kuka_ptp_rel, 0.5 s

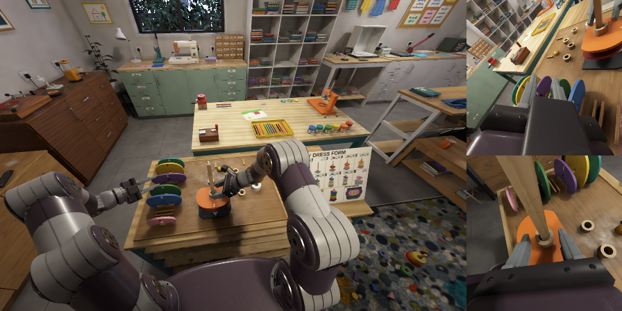R joints -6 17 46 93 -92 -46 -146, 452 11 146, 20 74 -65, 97 -26 0, 55. L joints 40 38 26 89 -98 -76 -17, 509 287 196, 60 -74 -29, -68 -30 -67, 30. Torso joints 642. Base. Camera 24 -10 783, 71 -11 -69, -14 -99 0

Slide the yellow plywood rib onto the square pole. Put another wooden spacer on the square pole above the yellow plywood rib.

R: PTP_REL {A1 7.08, A2 4.81, A3 -8.89, A4 -5.48, A5 -12.33, A6 -1.53, A7 13.12}
R: GRIP(66.1)
L: PTP_REL {A1 0.20, A2 5.75, A3 -8.22, A4 -10.24, A5 -6.96, A6 0.09, A7 22.85}
